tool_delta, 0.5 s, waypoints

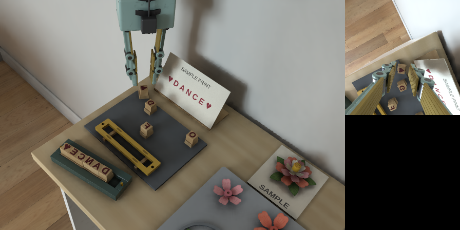R -29 652 698, 0 100 -1, 98 0 20, 35. Camera 727, 5 76 65, 100 -7 0

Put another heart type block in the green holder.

R496499527499501501500
